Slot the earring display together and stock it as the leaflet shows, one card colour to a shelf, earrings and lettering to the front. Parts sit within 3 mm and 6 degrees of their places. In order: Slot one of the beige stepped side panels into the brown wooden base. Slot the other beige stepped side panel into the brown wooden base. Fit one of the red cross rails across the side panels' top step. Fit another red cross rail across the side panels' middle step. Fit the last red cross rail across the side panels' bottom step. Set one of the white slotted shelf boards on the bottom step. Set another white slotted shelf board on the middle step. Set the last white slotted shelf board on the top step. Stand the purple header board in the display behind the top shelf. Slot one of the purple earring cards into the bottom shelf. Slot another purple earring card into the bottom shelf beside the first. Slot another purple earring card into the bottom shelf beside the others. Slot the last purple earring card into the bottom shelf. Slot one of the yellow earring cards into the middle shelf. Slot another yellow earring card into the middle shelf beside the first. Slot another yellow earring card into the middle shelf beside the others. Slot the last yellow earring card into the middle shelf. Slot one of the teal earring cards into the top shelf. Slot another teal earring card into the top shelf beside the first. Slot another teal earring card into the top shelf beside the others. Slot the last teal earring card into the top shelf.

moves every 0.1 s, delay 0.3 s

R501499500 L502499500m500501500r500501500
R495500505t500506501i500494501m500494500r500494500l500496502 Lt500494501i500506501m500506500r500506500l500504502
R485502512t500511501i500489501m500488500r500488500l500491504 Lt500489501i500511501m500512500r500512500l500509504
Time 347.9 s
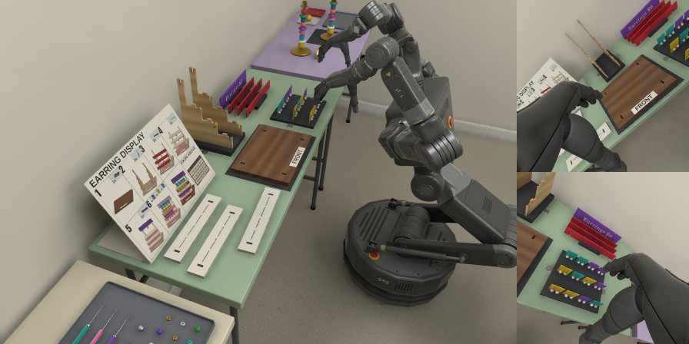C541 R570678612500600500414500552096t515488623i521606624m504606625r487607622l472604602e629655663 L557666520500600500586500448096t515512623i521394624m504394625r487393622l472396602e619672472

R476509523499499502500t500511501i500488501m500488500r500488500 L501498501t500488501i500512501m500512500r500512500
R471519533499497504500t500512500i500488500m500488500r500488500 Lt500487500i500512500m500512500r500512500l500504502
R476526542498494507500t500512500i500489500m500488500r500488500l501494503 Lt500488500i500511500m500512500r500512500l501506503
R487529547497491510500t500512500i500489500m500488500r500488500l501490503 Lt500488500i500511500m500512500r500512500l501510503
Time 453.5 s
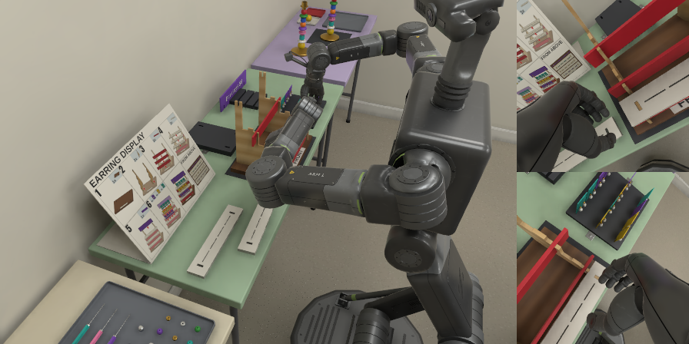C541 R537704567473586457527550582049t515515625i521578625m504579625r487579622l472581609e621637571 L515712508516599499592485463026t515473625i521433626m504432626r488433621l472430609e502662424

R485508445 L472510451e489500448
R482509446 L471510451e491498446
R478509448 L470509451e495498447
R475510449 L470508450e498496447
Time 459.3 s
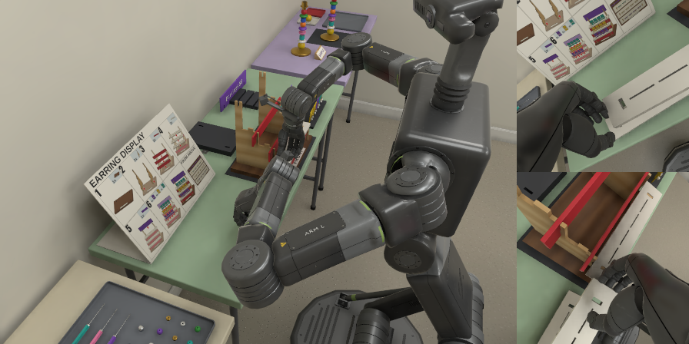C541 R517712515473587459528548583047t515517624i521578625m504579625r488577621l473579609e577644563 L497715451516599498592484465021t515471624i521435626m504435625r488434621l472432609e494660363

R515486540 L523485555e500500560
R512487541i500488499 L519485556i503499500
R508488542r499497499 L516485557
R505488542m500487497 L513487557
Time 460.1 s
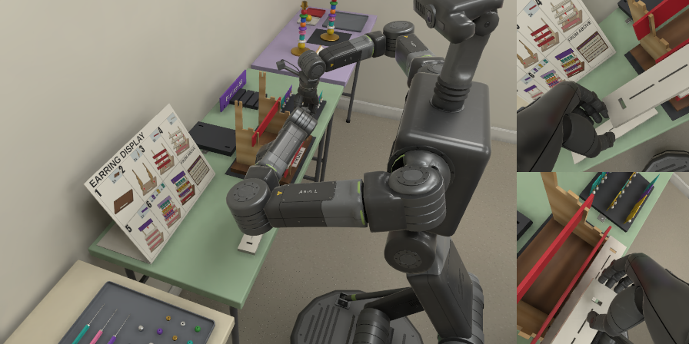C541 R530703554474587459529548583046t515517624i521578626m504578626r487576621l473579609e610637571 L510706489516599498592484465022t515471624i521435625m504435625r488434621l472432609e494661406

R491492541r501499500 L500491556e520478547
R487500532 L496497547
R484507521r501500500 L494504536
R486510508 L495507522
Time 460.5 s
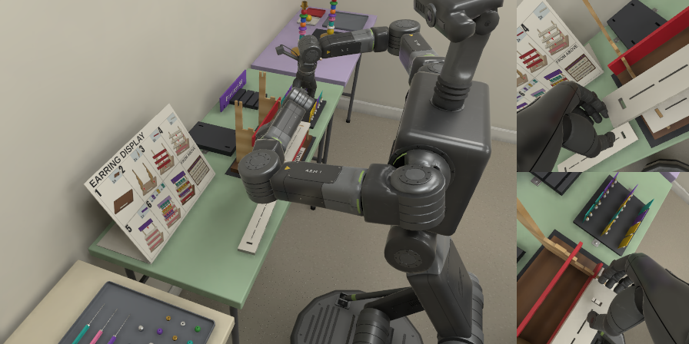C541 R530700575474587458529548583045t515517624i521577625m504578626r487576621l473579609e614636571 L509703510516599497592484465022t515471624i521435625m504435625r488434621l472432609e499655424

R489506498 L500505512
R493502492i500488498m500486496
Rr500501500 L506498505i503500500
hold
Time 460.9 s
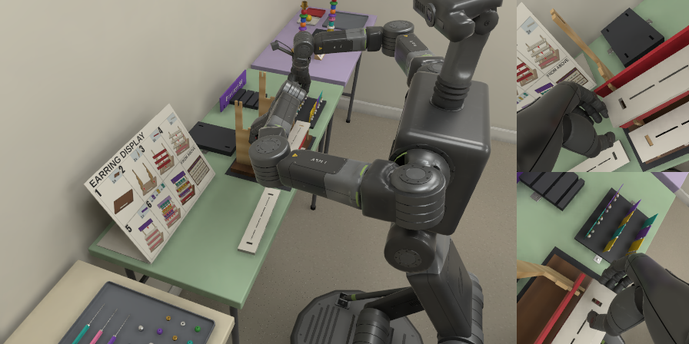C541 R526702585474587458529548583045t515517624i520577625m504577626r488576621l473579609e610637571 L505706521516599498592484465022t515471624i521434625m504435625r488434621l472432609e505653434

Rm501487497
Ri501489499
R495501490498498502500 L507497505501502500500
R495503489498497503500 L508499504501501501500
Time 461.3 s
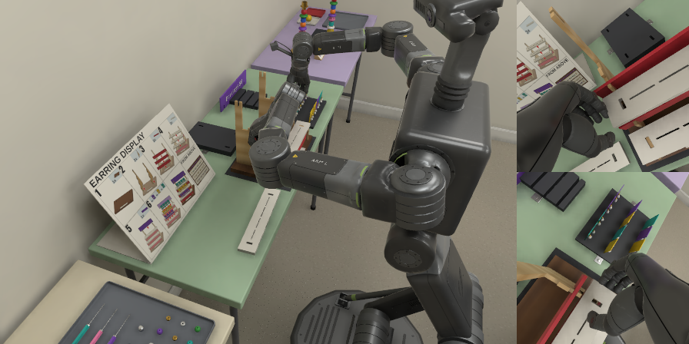C541 R526703586473587459529548583044t515517624i520576625m503576625r488577621l473579609e609637571 L504706521516599498592484465021t515471624i521435625m504435625r488434621l472432609e505653434

R495505489497497503500 L508499503501501502500
R495504489497498503500 L508500503
R495502490 L508499504502502501500i503499500
R495500490498498502500i499489498
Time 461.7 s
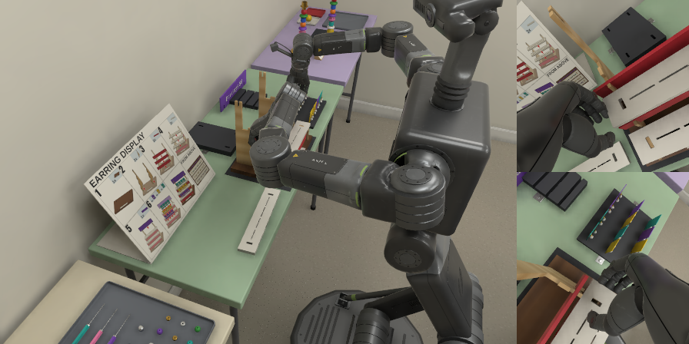C541 R525704585473587458527548583044t515517624i522576626m504577625r488577621l473579609e609637571 L505707521515599497593485466021t515471624i521435625m504435625r488434621l472432609e505653434

hold
Ri499490498
hold
L507497505
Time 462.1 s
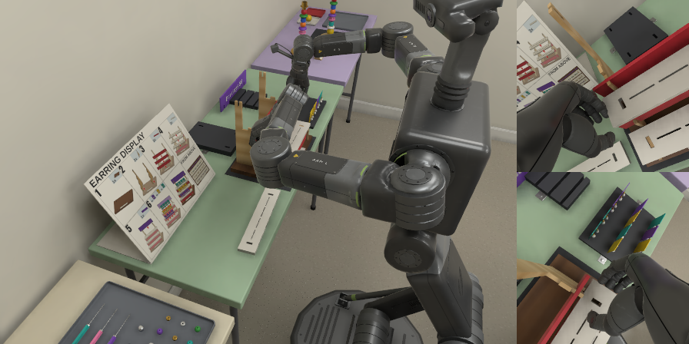C541 R525705585472586457525549583044t515517624i521576625m504577625r488577621l473579609e610638571 L505707520513599497593487467022t515471624i521434625m504435625r488434621l472432609e505654434

R496502489 L507499504502502499500
R497504489m500488497 L508502504
R497506489i500490499 L507504504
R496506490 L507504505
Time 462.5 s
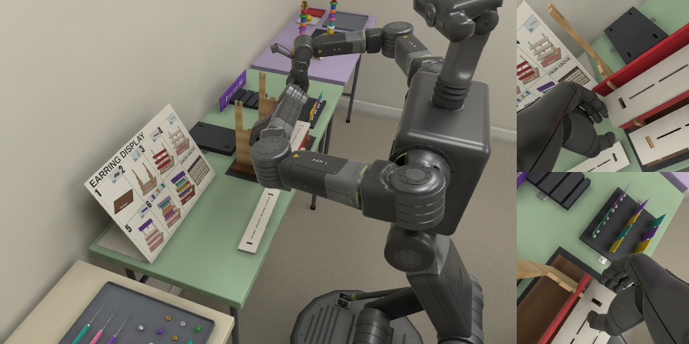C541 R525705585472586457525549583044t515517624i521576625m504577625r488577621l473579609e610638571 L505707520513599497593487467022t515471624i521434625m504435625r488434621l472432609e505654434

R496507489 L506504505i503501501
R496507489 L506504504
L506502504
Ri500491498 Li503500500
